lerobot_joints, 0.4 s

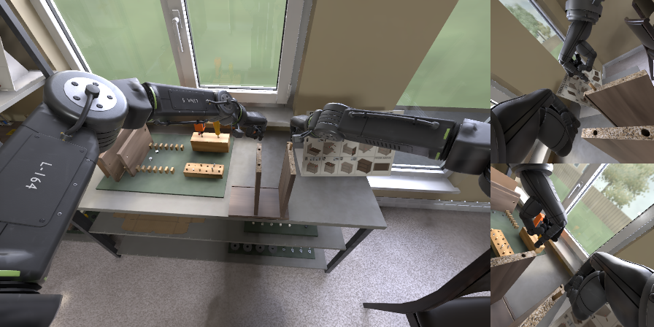R joints 94 36 -108 88 53 -37 56, 656 -112 1070, 19 7 -98, 92 34 20, 0, tips 18 37 68, 15 39 104, 5 36 63, -8 34 56, -19 33 50. L joints 100 13 -130 62 -22 20 132, 666 -5 1061, 12 -17 -98, -56 80 -20, 0, tips 18 -37 68, 15 -40 104, 5 -36 63, -8 -34 55, -19 -32 50. Torso joints 837. Base. Head 4 47. Camera 135 5 1507, 68 5 -73, 7 -100 0
{"right_j1.pos": 93.5, "right_j2.pos": 35.9, "right_j3.pos": -108.2, "right_j4.pos": 87.9, "right_j5.pos": 53.1, "right_j6.pos": -36.7, "right_j7.pos": 55.7, "right_grip.pos": 0, "right_thumb_x.pos": 17.7, "right_thumb_y.pos": 36.7, "right_thumb_z.pos": 67.6, "right_index_x.pos": 14.7, "right_index_y.pos": 38.9, "right_index_z.pos": 104.2, "right_middle_x.pos": 4.9, "right_middle_y.pos": 36.3, "right_middle_z.pos": 62.6, "right_ring_x.pos": -8.2, "right_ring_y.pos": 33.7, "right_ring_z.pos": 55.7, "right_little_x.pos": -19.1, "right_little_y.pos": 32.9, "right_little_z.pos": 49.8, "left_j1.pos": 100.4, "left_j2.pos": 12.8, "left_j3.pos": -129.8, "left_j4.pos": 62.0, "left_j5.pos": -21.8, "left_j6.pos": 20.0, "left_j7.pos": 131.5, "left_grip.pos": 0, "left_thumb_x.pos": 17.8, "left_thumb_y.pos": -36.9, "left_thumb_z.pos": 67.5, "left_index_x.pos": 15.0, "left_index_y.pos": -39.6, "left_index_z.pos": 104.5, "left_middle_x.pos": 5.4, "left_middle_y.pos": -36.3, "left_middle_z.pos": 62.7, "left_ring_x.pos": -8.2, "left_ring_y.pos": -34.1, "left_ring_z.pos": 55.2, "left_little_x.pos": -18.7, "left_little_y.pos": -32.5, "left_little_z.pos": 50.3, "t1.pos": 837.2, "forward.pos": 0.0, "left.pos": 0.0, "turn_left.pos": 0.0, "pan.pos": 4.0, "tilt.pos": 47.0}

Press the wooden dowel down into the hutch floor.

{"right_j1.pos": 90.8, "right_j2.pos": 35.4, "right_j3.pos": -108.0, "right_j4.pos": 86.6, "right_j5.pos": 50.1, "right_j6.pos": -35.5, "right_j7.pos": 57.1, "right_grip.pos": 0, "right_thumb_x.pos": 17.7, "right_thumb_y.pos": 36.8, "right_thumb_z.pos": 67.6, "right_index_x.pos": 14.2, "right_index_y.pos": 40.0, "right_index_z.pos": 105.0, "right_middle_x.pos": 5.2, "right_middle_y.pos": 36.5, "right_middle_z.pos": 62.4, "right_ring_x.pos": -8.1, "right_ring_y.pos": 33.6, "right_ring_z.pos": 55.1, "right_little_x.pos": -19.0, "right_little_y.pos": 32.9, "right_little_z.pos": 49.8, "left_j1.pos": 100.2, "left_j2.pos": 12.7, "left_j3.pos": -129.7, "left_j4.pos": 61.8, "left_j5.pos": -21.8, "left_j6.pos": 20.1, "left_j7.pos": 131.5, "left_grip.pos": 0, "left_thumb_x.pos": 17.6, "left_thumb_y.pos": -37.4, "left_thumb_z.pos": 67.1, "left_index_x.pos": 14.9, "left_index_y.pos": -40.0, "left_index_z.pos": 104.9, "left_middle_x.pos": 5.4, "left_middle_y.pos": -36.2, "left_middle_z.pos": 62.7, "left_ring_x.pos": -8.2, "left_ring_y.pos": -34.1, "left_ring_z.pos": 55.1, "left_little_x.pos": -18.7, "left_little_y.pos": -32.5, "left_little_z.pos": 50.3, "t1.pos": 837.2, "forward.pos": 0.0, "left.pos": 0.2, "turn_left.pos": 0.0, "pan.pos": 4.0, "tilt.pos": 46.9}
